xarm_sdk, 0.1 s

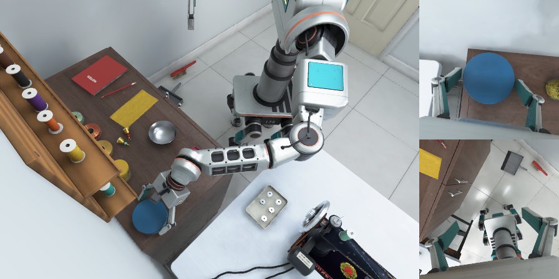R 494 38 1060, 0 0 -100, 0 -100 0, 144. L 599 794 839, 47 35 -81, 60 -80 0, 126. Camera 456 996 1710, -5 -50 -86, -100 0 6
right.set_servo_cartesian([493.7, 37.8, 1060.0, -180.0, 0.0, 0.0])
right.set_gripper_position(849)
left.set_servo_cartesian([599.0, 794.1, 838.8, 179.9, -35.7, 37.1])
left.set_gripper_position(745)

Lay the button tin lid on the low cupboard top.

right.set_servo_cartesian([493.6, 37.8, 1059.9, -180.0, 0.0, 0.0])
left.set_servo_cartesian([605.9, 798.6, 847.1, 180.0, -35.8, 37.2])
